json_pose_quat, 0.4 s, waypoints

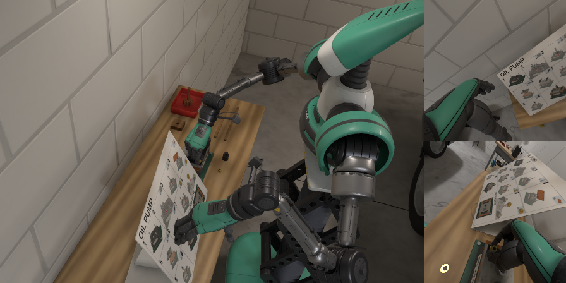R 422 -36 86, 0 -1 -100, 35 94 -1, 3, tips 18 34 123, 16 60 124, 7 44 66, -10 41 58, -22 41 53. L 372 465 342, 0 0 -100, -100 0 0, 96, tips 15 12 123, 21 -106 124, 4 -106 125, -13 -107 122, -28 -104 102. Base. Camera 390 1023 1132, 0 -74 -67, -99 -9 11
{"right": {"position": [0.422, -0.036, 0.086], "rotation": [0.000, -0.176, -0.984, 0.006], "gripper": 0.003, "thumb": [0.018, 0.034, 0.123], "index": [0.016, 0.060, 0.124], "middle": [0.007, 0.044, 0.066], "ring": [-0.010, 0.041, 0.058], "little": [-0.022, 0.041, 0.053]}, "left": {"position": [0.372, 0.465, 0.342], "rotation": [0.001, -0.707, 0.707, 0.000], "gripper": 0.096, "thumb": [0.015, 0.012, 0.123], "index": [0.021, -0.106, 0.124], "middle": [0.004, -0.106, 0.125], "ring": [-0.013, -0.107, 0.122], "little": [-0.028, -0.104, 0.102]}, "base": [0.000, 0.000, 0.000]}

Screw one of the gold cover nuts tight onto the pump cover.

{"right": {"position": [0.422, -0.036, 0.088], "rotation": [0.002, 0.121, -0.993, -0.003], "gripper": 0.000, "thumb": [0.016, 0.039, 0.122], "index": [0.016, 0.056, 0.123], "middle": [0.007, 0.044, 0.072], "ring": [-0.010, 0.040, 0.063], "little": [-0.021, 0.040, 0.058]}, "left": {"position": [0.372, 0.466, 0.342], "rotation": [0.000, -0.707, 0.707, 0.000]}}
